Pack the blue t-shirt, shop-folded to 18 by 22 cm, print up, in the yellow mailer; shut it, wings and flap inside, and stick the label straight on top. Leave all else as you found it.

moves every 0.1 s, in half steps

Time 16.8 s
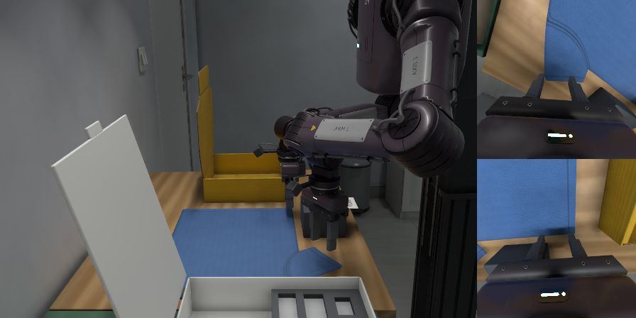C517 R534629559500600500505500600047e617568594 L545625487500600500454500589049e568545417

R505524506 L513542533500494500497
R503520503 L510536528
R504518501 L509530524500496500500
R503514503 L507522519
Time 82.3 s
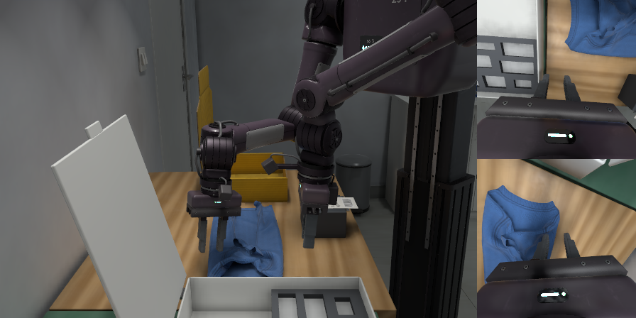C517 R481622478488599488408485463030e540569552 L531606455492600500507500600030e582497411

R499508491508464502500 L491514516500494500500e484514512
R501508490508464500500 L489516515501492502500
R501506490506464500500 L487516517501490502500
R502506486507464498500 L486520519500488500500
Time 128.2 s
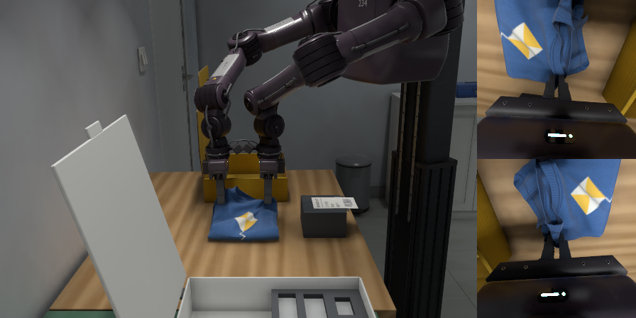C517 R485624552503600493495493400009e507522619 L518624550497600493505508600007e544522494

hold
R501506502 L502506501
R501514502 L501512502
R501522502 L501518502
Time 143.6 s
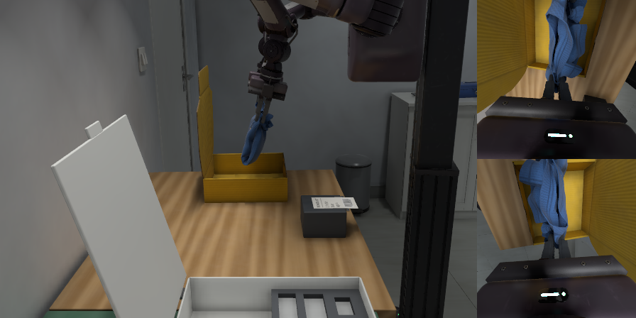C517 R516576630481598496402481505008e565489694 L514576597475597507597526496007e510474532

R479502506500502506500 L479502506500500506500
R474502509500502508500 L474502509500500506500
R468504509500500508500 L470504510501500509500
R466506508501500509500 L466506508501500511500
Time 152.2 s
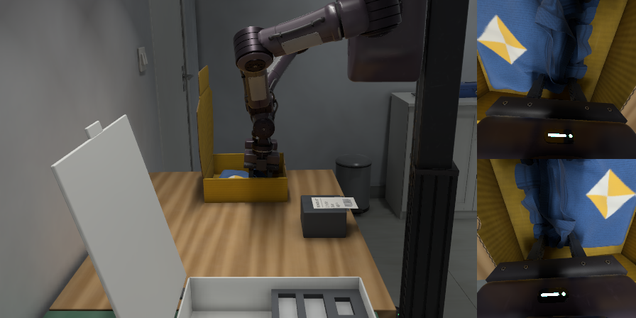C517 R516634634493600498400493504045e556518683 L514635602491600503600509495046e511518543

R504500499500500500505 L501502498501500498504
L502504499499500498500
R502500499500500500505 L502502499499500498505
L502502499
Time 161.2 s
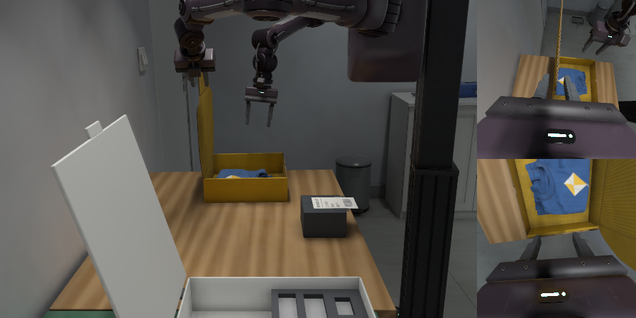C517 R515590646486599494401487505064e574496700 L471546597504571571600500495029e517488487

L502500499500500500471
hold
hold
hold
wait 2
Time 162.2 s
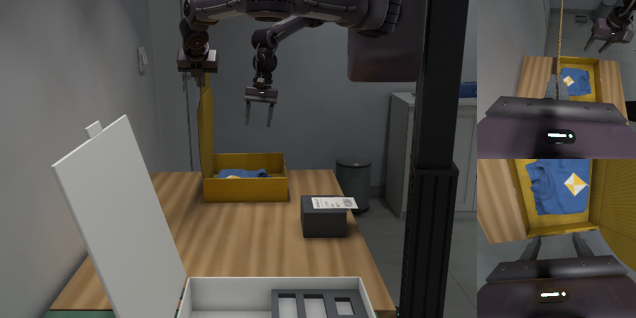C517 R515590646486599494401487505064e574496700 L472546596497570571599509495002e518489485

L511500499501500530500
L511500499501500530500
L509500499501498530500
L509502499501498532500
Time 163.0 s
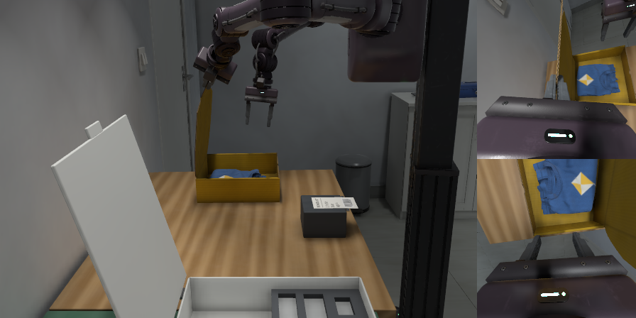C517 R515590646486599494401487505064e574496700 L476547596468561572586551495003e525492476

L508502500502498528500
L506502500502500521500
L504500499500500513500
hold
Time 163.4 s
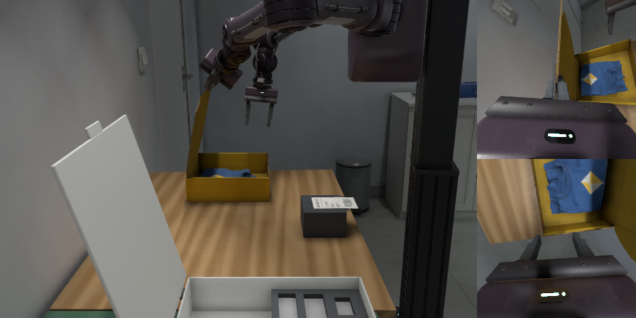C517 R515590646486599494401487505064e574496700 L477548596459555572578563496003e526494474

hold
L502498501501500502500
hold
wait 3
L504496501
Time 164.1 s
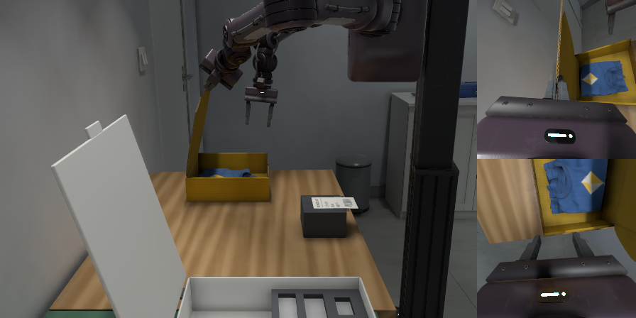C517 R515590646486599494401487505064e574496700 L477548596459555572578563496003e526494474

hold
hold
hold
hold
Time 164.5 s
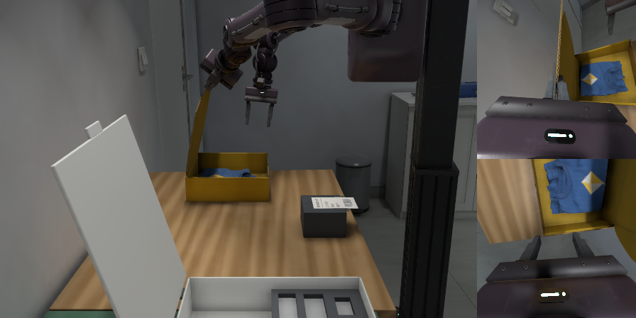C517 R515590646486599494401487505064e574496700 L477548596459555573577563496003e526494474

hold
hold
hold
hold
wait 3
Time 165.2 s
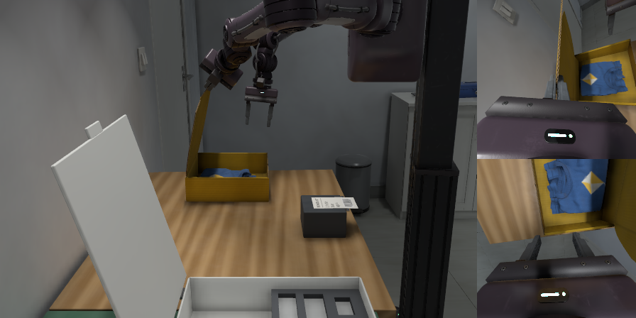C517 R515590646486599494401487505064e574496700 L477548596459555573577563496003e526494474

hold
hold
hold
hold
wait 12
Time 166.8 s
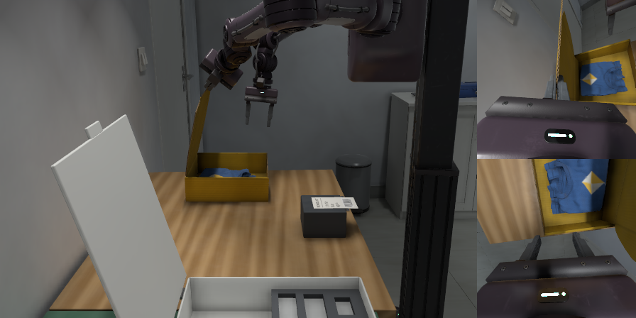C517 R515590646486599494401487505064e574496700 L477548596459555573577563497003e526494474

hold
hold
hold
hold
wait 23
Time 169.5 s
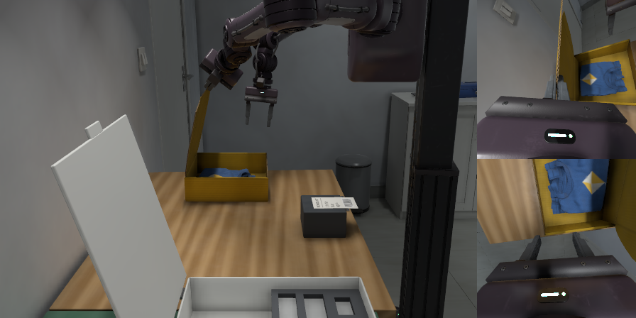C517 R515590646486599494401487505064e574496700 L477548596458555573577563497003e526494474

hold
hold
hold
hold
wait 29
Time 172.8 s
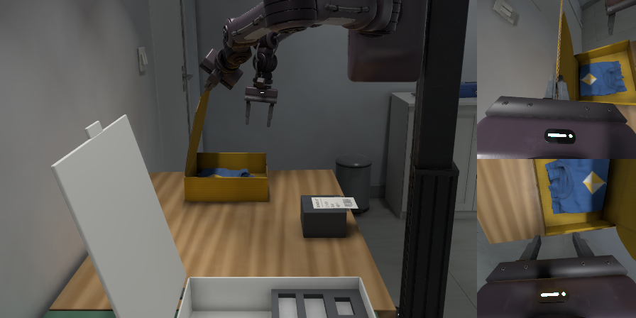C517 R515590646486599494401487505064e574496700 L477548596458555573577563497003e526494474

R506504495500500500497
R509512492
R514520490499500496500
R517526486500500494500
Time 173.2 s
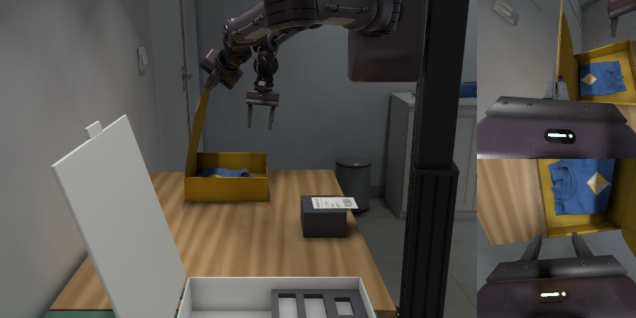C517 R517594645489599494401489505061e573497700 L477548596458555573577563497003e526494474

R517532484500500494488
R517536484500500494480
R517538484500500494500
R515538486500500494493e477514485
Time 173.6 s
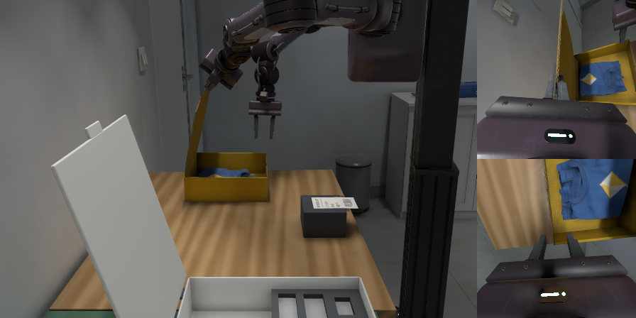C517 R520602641494600494400494506035e569501697 L477548596458555573577563497003e526494474

R514538490500500494500
R511538491500498494495
R509540492500498494500
R507540492499500496497
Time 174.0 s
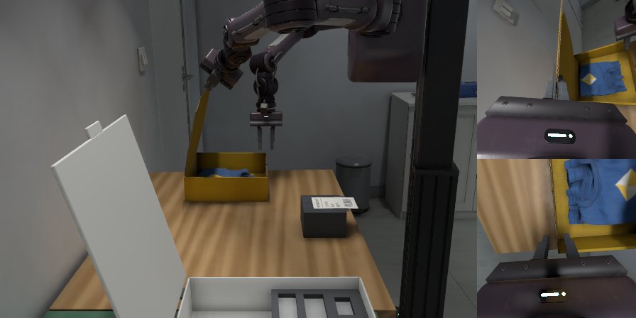C517 R522611639499600493400499505026e565505694 L477548596458555573577563497003e526494474

R506540494
R505540497500500500493
R502536499
R501532498500500500497
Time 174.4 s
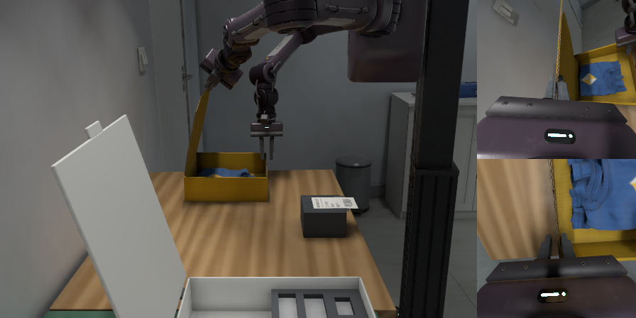C517 R523620638500600493400500505016e563510692 L477548596458555573577563497003e526494474

R501524498
R502516499
R502508499
hold
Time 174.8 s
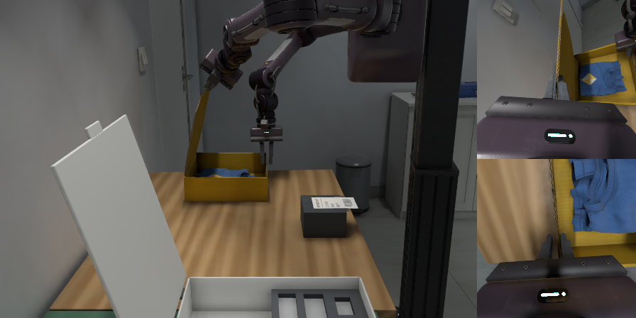C517 R522623638500600493400500505016e562513691 L477548596458555573577563497003e526494474

hold
R502498501500500500492
hold
hold
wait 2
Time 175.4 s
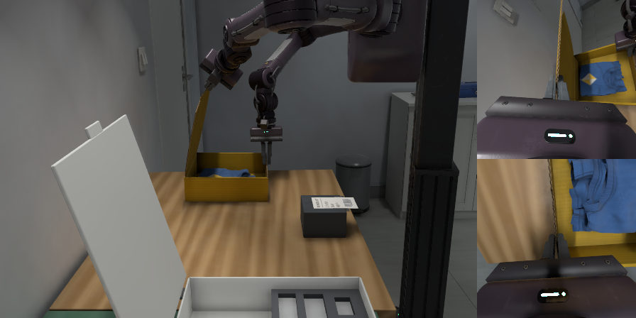C517 R522623638500600493400500505006e562513691 L477548596458555573577563497003e526494474

hold
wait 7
R506498500 L502498501500500506500
R508498500 L504498501500500508500
R513500500e498494499 L504500499501500511500
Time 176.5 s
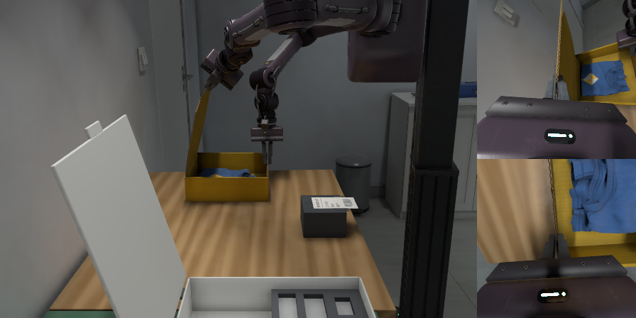C517 R523623638500600493400500505006e563513691 L477548597457553573575565496003e526494474

R517500499 L505500497502500515500
R519498500 L505500497500500519500
R519498500 L506502500500498521500
R521500500 L506504500501498523500
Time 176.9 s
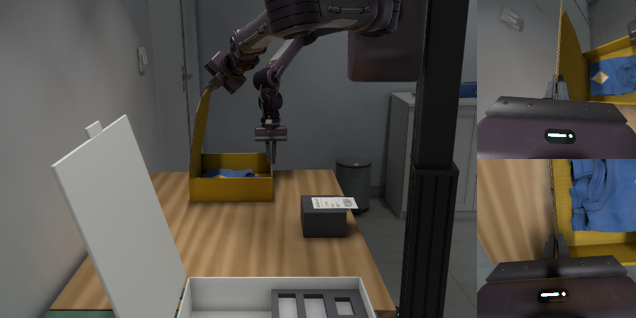C517 R527623638499600493400500505006e564512692 L478549596451547573567575497003e527496473

R521500498 L506502500501500523500
R521500498 L506502502501500525500
R521498500 L504504501503498526500
R521500500 L504504499503498526500
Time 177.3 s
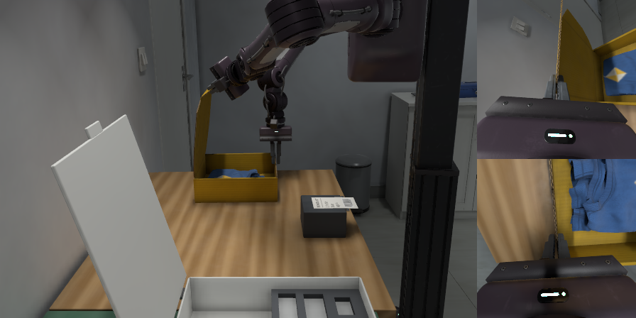C517 R531623638499600493400500505006e566512693 L479550596444537574553585497003e528500472

R521500498 L506504500501500525500
R521500498500500500500 L504504499501500523500
R521498500 L504504499501498523500e490516512
R521498500 L504506499501498523500
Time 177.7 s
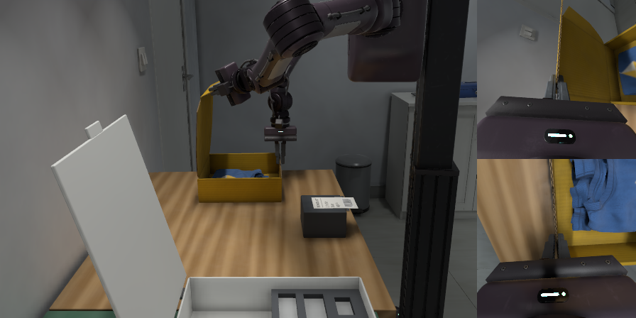C517 R535623637499600493400499505006e568512695 L480551596438526574537593498003e528504473

R517500499 L504506501501498523500
R513500500 L502506499501498523500
R511500499 L502506499501498523500
L502506499501498523500
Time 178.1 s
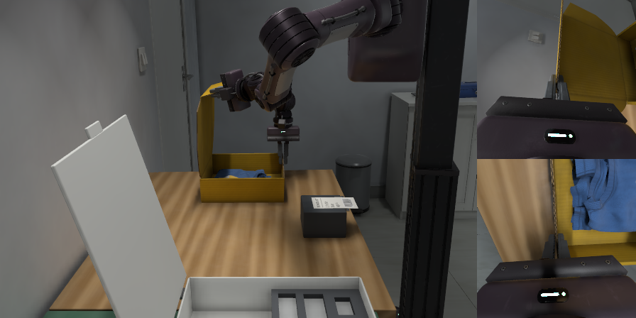C517 R537623637499600493400499505006e569512696 L480553596434514574520598499003e526509476

L502508499501500523500
R504498501 L502508501501500523500
L504508501501500523500
L504506501500500521500e489522524
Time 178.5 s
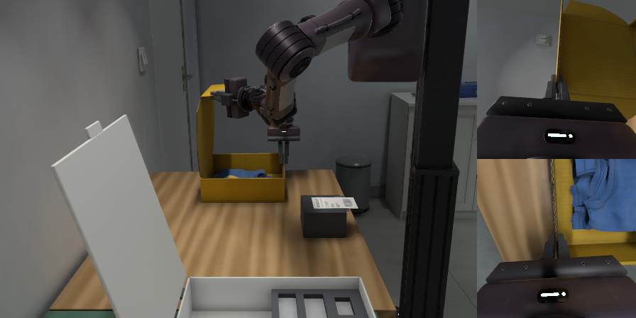C517 R537623637499600493400500505006e569512696 L480554596433502574502600500003e524515479

L502506501500500519500
L502506501501500517500
L502504501500500513500
hold
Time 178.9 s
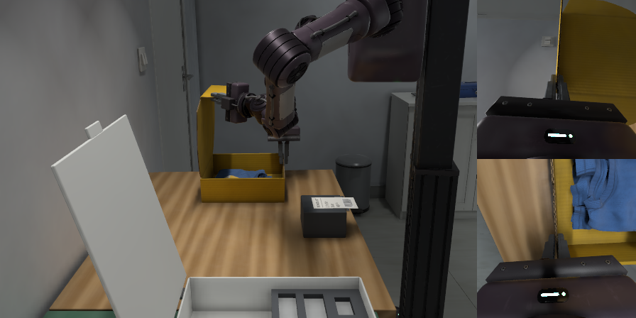C517 R537623637499600493400500505006e569512696 L480555596433494574492600500003e523519482

hold
hold
L502502501500500506500
L502504501500500515500
L502506501502500521500
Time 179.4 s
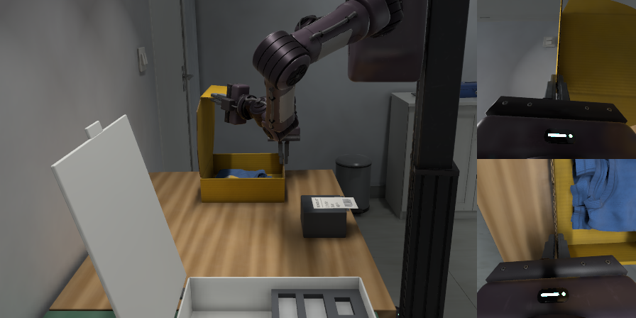C517 R537623637499600493400500505006e569512696 L480556596433490574486599501003e523520484

L499508502503500526500
L498510501502500528500e504538520
L499510502499500529500e512544516
L500510500499498529500e514544515
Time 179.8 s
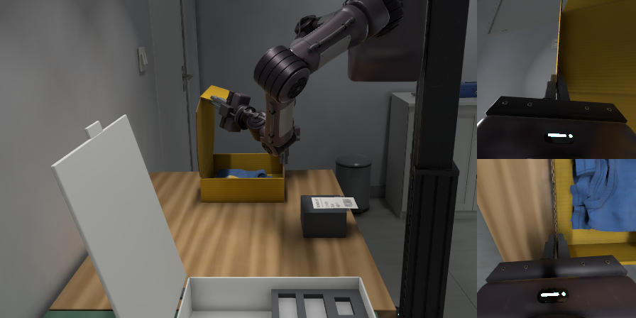C517 R537623637499600493400500505006e569512696 L479557596437475574465594502003e524528488

L500508500501500530500e514542517
L498508499501500530500e513540519
L496508499500498527500e515538519
L496508501500498527500e515538519
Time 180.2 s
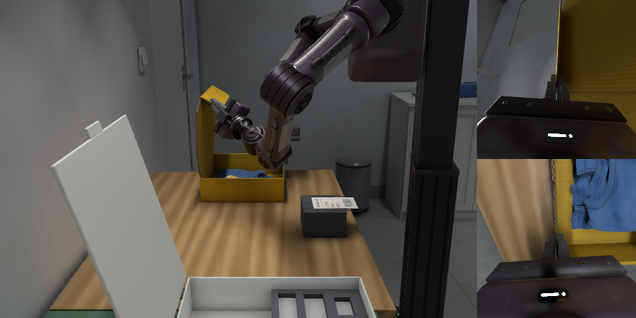C517 R537623637499600493400500505006e569512696 L479559596445461574445584503003e527537491

L496508499499500529500e516538522
L496508499500500527500e516536522
L496506499499498523500e514530521
L498504499499498516500
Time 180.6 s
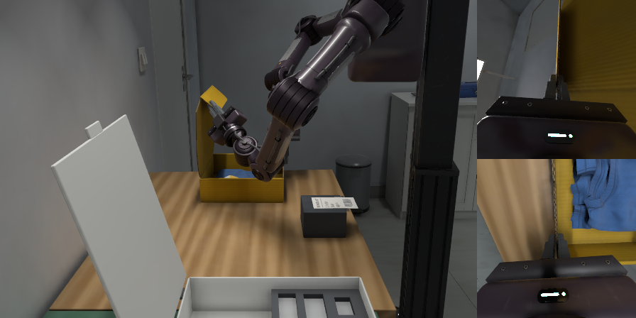C517 R537623637499600493400500505006e569512696 L478561596454450573430571504003e530544496

L498504499499498510500e509518511
L500502500500498506500
hold
hold
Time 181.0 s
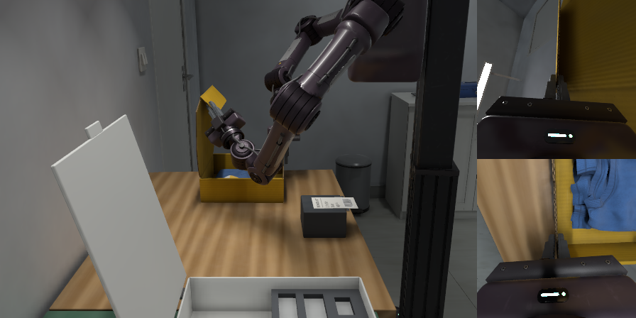C517 R537623637499600493400500505006e569512696 L477561596456447573426567504003e531547497

L502500499498500493510
L502498499498500485514e506494481
L504496499498498479500
L509494499497498474522
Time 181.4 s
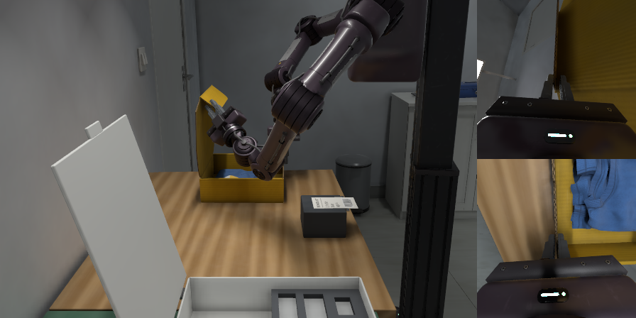C517 R537623637499600493400500505006e569512696 L478561596451452573433574503017e532545493

L509492499499500470500
L508492500499500470511
L506492500499500470500
L506490500499500470512
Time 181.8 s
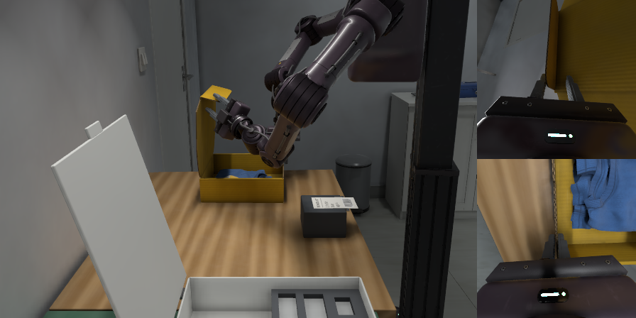C517 R537623637499600493400500505006e569512696 L479559596441465573451587502039e533540486

L506488500499500470500
L506490500499502470510
L506490500498502472500
L504490499497500476504
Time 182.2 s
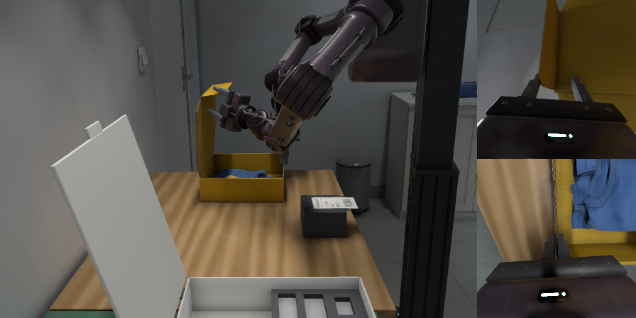C517 R537623637499600493400500505006e569512696 L480557596436480574473596502061e534535480

L504492499500500481500
L504494499500500487500
hold
L502498499501500498500
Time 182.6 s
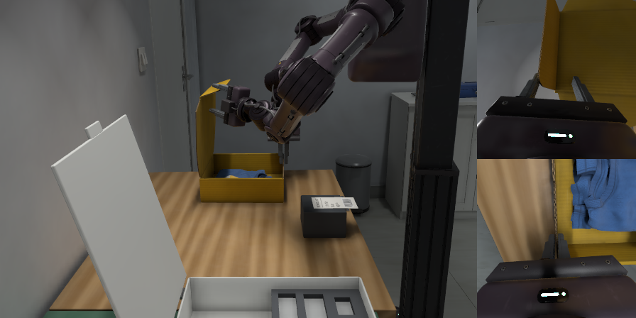C517 R537623637499600493400500505006e569512696 L480556596434488574483598501065e534533478

hold
hold
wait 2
L500500500
hold
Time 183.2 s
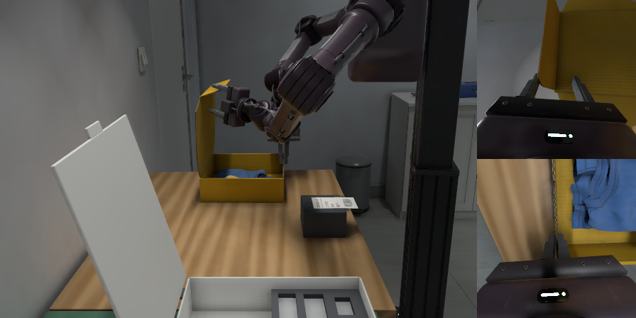C517 R537623637499600493400500505006e569512696 L480556596434488574483599501065e534533478

hold
hold
L505498497499500498500
L508498494500500494505
L512496489499500489500
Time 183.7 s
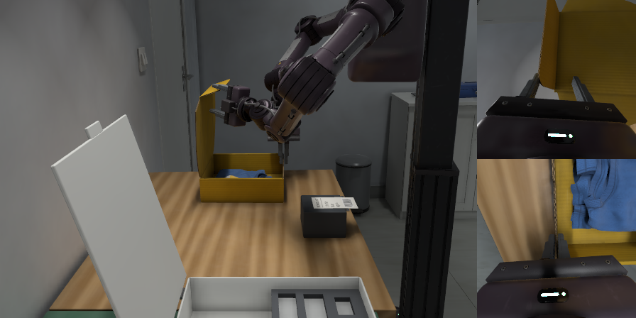C517 R537623637500600493400500505006e569512696 L480556596433490574485599501065e535532477

L515494486498500485509e503478482
L518492482499500483500e504472480
R500498500500500500514 L518492481499500483510
L520490481500500481500
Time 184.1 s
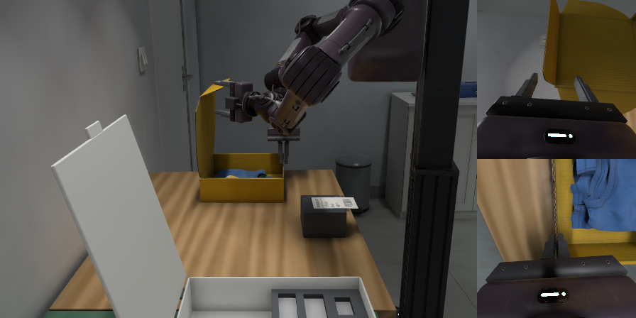C517 R537623637500600493400500505006e569512695 L484555592433499574498600500075e537526472

R502498499500500500516 L521486479500500481500
R502490499 L523482478499500483500
R502478501499500502505 L525480478499500483500
R502464501 L523480478500500481500
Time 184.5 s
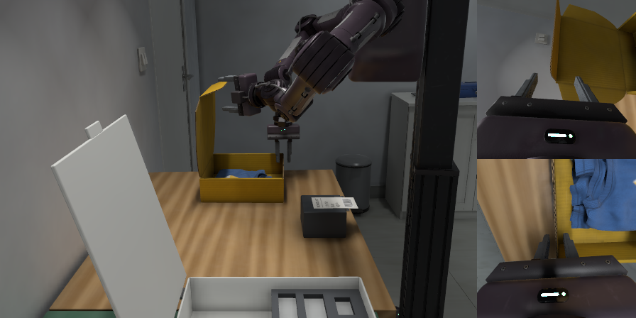C517 R537621637499600493400499505027e570511696 L488552587433509574513599499075e541519465

R504454501500500500504 L522482477500500481500
R502450501498500501500 L518488476499500483500
R499450502497500503503e516472515 L513494477499500483497
R500450506494500505500e526472518 L511498478500500481500
